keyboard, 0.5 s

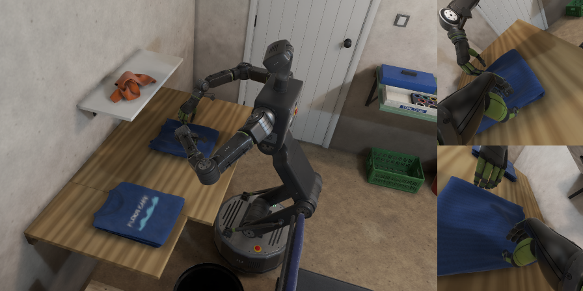R -82 1253 1660, -4 100 -4, -66 -5 -75, 26, tips 15 29 123, 21 68 124, 4 71 124, -12 71 122, -28 73 109. L -48 1258 1423, 1 100 3, -26 3 -97, 32, tips 14 -24 124, 21 -70 125, 4 -71 126, -13 -71 122, -28 -73 109. Base. Camera 1327, 5 65 76, 100 -7 0

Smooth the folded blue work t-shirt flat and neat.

R> d71 f2 w4 q16 l1 z6 thumb -1 -7 2 index 0 3 1 middle 0 0 1
